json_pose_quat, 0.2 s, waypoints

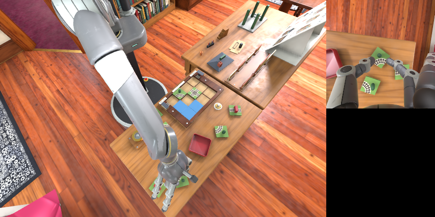R 819 -25 66, 36 2 -93, 32 -94 10, 29, tips 0 -27 175, 30 123 159, 0 25 178, -30 123 159. Base. Camera 835 -41 753, -43 14 -89, 47 88 -9
{"arm": {"position": [0.819, -0.025, 0.066], "rotation": [0.019, 0.968, 0.170, 0.181], "gripper": 0.029, "thumb": [0.000, -0.027, 0.175], "index": [0.030, 0.123, 0.159], "middle": [0.000, 0.025, 0.178], "ring": [-0.030, 0.123, 0.159]}, "base": [0.000, 0.000, 0.000]}

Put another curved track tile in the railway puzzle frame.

{"arm": {"position": [0.827, -0.022, 0.050], "rotation": [0.020, 0.969, 0.169, 0.181], "gripper": 0.023, "thumb": [0.000, -0.024, 0.175], "index": [0.030, 0.125, 0.157], "middle": [0.000, 0.022, 0.178], "ring": [-0.030, 0.125, 0.157]}}
